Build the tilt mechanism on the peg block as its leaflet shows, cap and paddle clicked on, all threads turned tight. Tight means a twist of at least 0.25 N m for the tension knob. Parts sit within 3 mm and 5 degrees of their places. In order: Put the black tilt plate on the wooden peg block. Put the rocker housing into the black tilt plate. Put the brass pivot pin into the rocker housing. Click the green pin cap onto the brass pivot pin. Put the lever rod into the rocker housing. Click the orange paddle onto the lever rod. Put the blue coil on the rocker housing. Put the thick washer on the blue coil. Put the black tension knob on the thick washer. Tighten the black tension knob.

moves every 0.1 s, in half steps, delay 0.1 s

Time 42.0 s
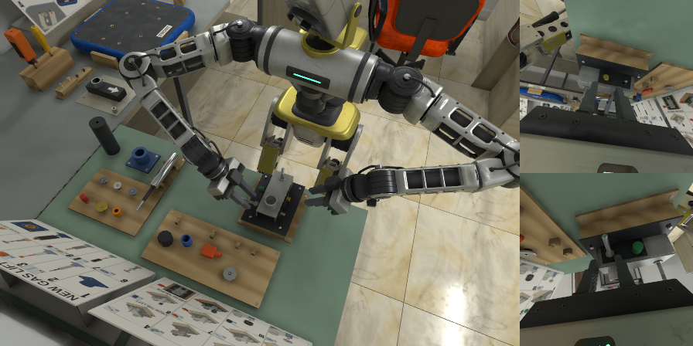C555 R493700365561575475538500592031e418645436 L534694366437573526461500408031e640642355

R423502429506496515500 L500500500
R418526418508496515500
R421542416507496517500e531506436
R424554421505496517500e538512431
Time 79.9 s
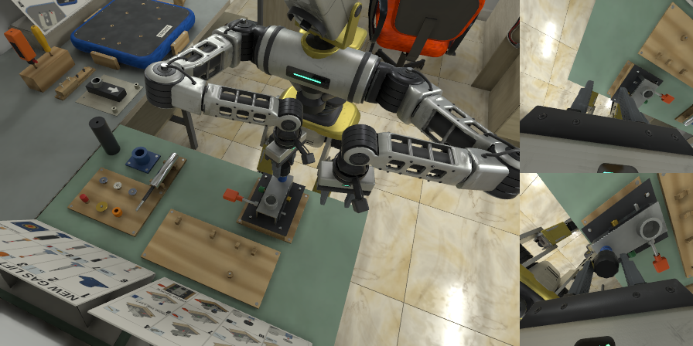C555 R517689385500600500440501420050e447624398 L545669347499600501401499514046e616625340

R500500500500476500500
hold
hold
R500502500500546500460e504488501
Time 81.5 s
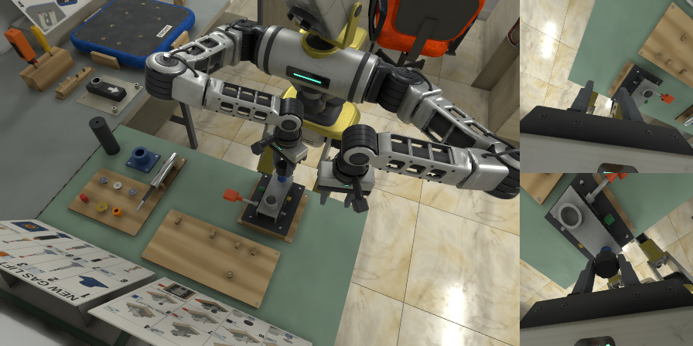C555 R517689385500600500443500582041e448617398 L545669347499600501401499514046e616625340

R502500500500612498500e506482503
R502500500500612500500
R502500500500612500500
R502500500500610498500
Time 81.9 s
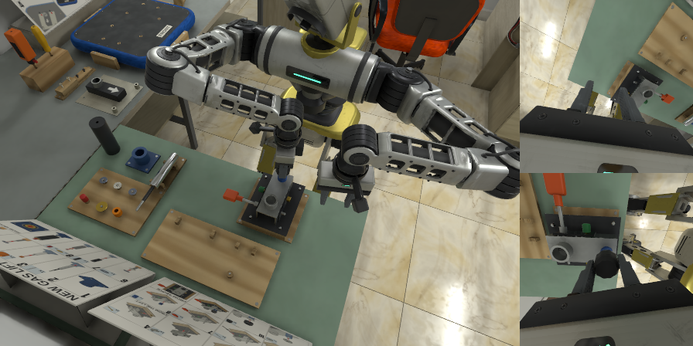C555 R517689385500600500523500597041e449614399 L545669347499600501401499514046e616625340

R502500500500610498500
R502500500500612500500e508478503
R500500498500612500500
R500500498500612500500
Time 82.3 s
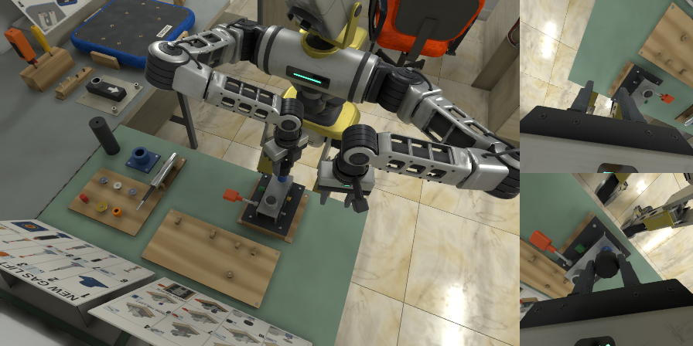C555 R517689385500600500587500550041e451610399 L545669347499600501401499514046e616625340

R500500498500612500500
R500500498500612500500e511474506
R500500498500612500500
R500500498500612500500
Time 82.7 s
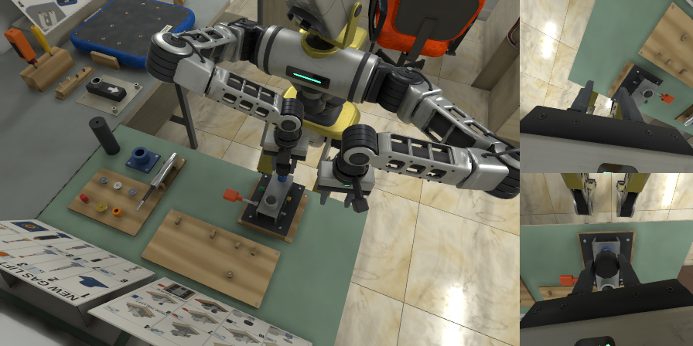C555 R517689385500600500595500470041e453606400 L545669347499600501401499514046e616625340

R500500500500612500500
R500500500500612500500
R500500500500598500510
R500500500500520500509
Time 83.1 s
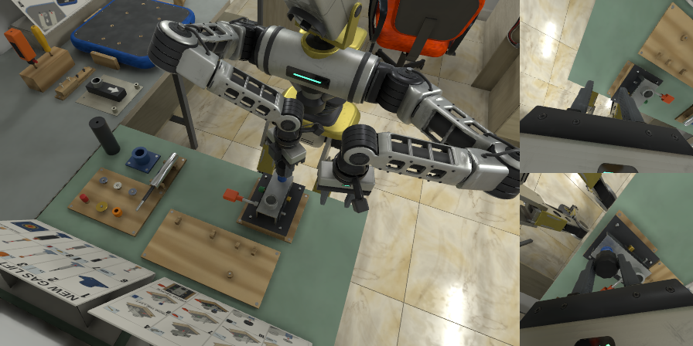C555 R517689385500600500542500409041e455601401 L545669347499600501401499514046e616625340

R500500500500436500500
R500500500500396500500
R500500500498390500500
R500500500498388500500e488518496
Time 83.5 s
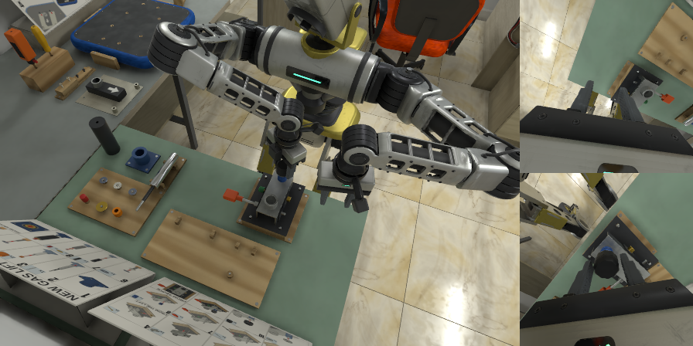C555 R517689385500600500562500422050e454603401 L545669347499600501401499514046e616625340

R500500500500388500500
R500500500500388500500
R500500498500388500500
R498500500500388500500
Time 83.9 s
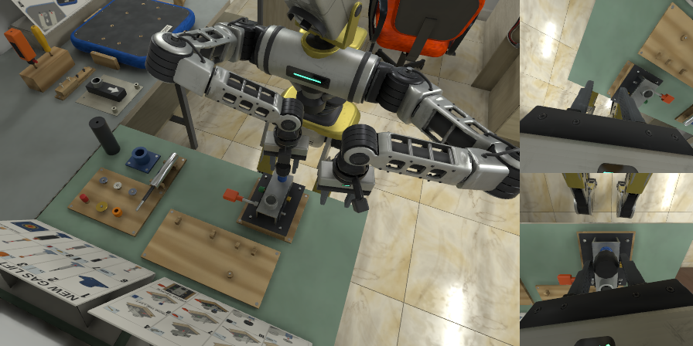C555 R517689385500600500600500493050e452607400 L545669347499600501401499514046e616625340

R500500500500390500500
R500500500500390500500e496514497
R500500500500388500500
R500500500500388500500
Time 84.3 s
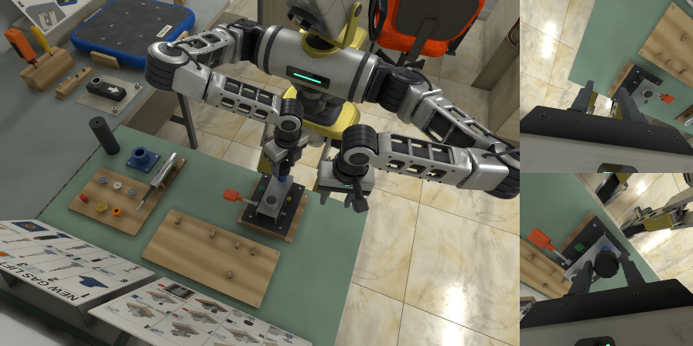C555 R517689385500600500573500569050e450612399 L545669347499600501401499514046e616625340

R500500500498388500500
R500500500498388500500
R500500500500388500500e500510498
R500500500500390500500
